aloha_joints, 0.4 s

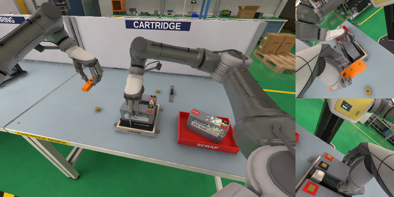R joints 76 58 -58 108 130 -90 -74, 517 -152 101, 0 0 -100, -79 61 0, 49, tips 13 16 134, 26 81 136, 7 82 136, -11 46 60. L joints 89 28 -48 61 116 -100 -66, 678 7 191, 0 0 -100, 57 82 0, 21, tips 15 -31 134, 25 -68 135, 6 -68 136, -11 -68 131. Torso joints 573. Base. Head -24 39. Camera 135 -35 482, 71 -31 -63, -40 -92 0
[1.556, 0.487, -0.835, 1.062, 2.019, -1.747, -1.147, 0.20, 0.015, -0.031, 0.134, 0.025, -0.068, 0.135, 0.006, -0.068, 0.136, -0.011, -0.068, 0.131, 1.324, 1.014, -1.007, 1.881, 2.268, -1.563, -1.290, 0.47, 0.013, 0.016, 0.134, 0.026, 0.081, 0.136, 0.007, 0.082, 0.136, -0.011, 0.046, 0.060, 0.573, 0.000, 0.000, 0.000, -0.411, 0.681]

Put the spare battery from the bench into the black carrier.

[1.557, 0.486, -0.835, 1.059, 2.019, -1.748, -1.148, 0.05, 0.013, -0.056, 0.125, 0.024, -0.054, 0.130, 0.006, -0.061, 0.133, -0.011, -0.065, 0.131, 1.325, 1.016, -1.007, 1.883, 2.268, -1.564, -1.288, 0.58, 0.012, 0.012, 0.133, 0.026, 0.088, 0.136, 0.007, 0.088, 0.135, -0.011, 0.044, 0.066, 0.573, 0.000, 0.000, 0.000, -0.409, 0.681]
